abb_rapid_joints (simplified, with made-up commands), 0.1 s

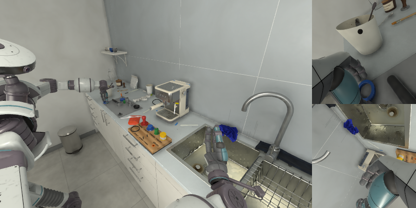R joints 115 91 -112 89 25 54 -117, 682 -590 325, 52 48 70, 47 53 -71, 36, tips 21 30 153, 34 86 155, 9 86 155. L joints 88 73 -79 86 48 -88 107, 667 710 26, -1 0 -100, -1 -100 0, 64, tips 21 -14 153, 34 -98 155, 9 -99 155. Torso joints 490. Base. Camera 217 -811 696, 55 71 -45, 77 -63 -5
T_ROB_R: MoveAbsJ [114.6,91.1,-111.5,88.8,25.4,53.9,-117.3], v10, fine, tool0;
T_ROB_R: g_MoveTo 36.0;
T_ROB_R: Set_thumb [21.4,29.7,153.3];
T_ROB_R: Set_index [33.7,85.7,154.7];
T_ROB_R: Set_middle [8.9,86.4,154.8];
T_ROB_L: MoveAbsJ [88.3,73.0,-79.1,86.4,48.1,-88.3,107.0], v10, fine, tool0;
T_ROB_L: g_MoveTo 64.5;
T_ROB_L: Set_thumb [21.3,-13.8,153.2];
T_ROB_L: Set_index [33.9,-98.3,154.5];
T_ROB_L: Set_middle [9.3,-99.0,154.7];
Set_torso [489.5];
Set_base [0.0,0.0,0.0];

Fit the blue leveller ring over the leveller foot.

T_ROB_R: Set_thumb [21.3,29.6,153.3];
T_ROB_R: Set_middle [9.0,86.3,154.7];
T_ROB_L: MoveAbsJ [87.9,73.3,-78.6,86.0,50.1,-87.0,106.5], v20, fine, tool0;
T_ROB_L: g_MoveTo 62.8;
T_ROB_L: Set_thumb [21.4,-15.6,153.2];
T_ROB_L: Set_index [33.8,-98.5,154.5];
T_ROB_L: Set_middle [9.3,-99.3,154.7];
Set_base [0.0,0.1,0.0];
